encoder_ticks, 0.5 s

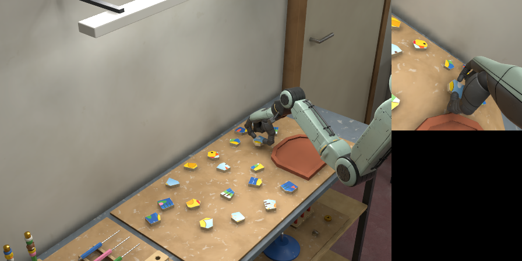R joints 18 18 95 8 -76 -13, 670 -143 39, 0 0 -100, 100 -8 0, 21, tips 23 28 129, 23 83 131, 8 53 77, -13 49 70. Torso joints 633. Base. Camera -359 1302 1227, 58 -61 -54, -74 -68 -2
2255,2250,3127,2144,1179,1899,21,23,28,129,23,83,131,8,53,77,-13,49,70,633,0,0,2048

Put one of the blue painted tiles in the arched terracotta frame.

2254,2248,3124,2144,1183,1899,6,22,34,127,24,76,128,8,54,76,-14,52,67,664,0,0,2048
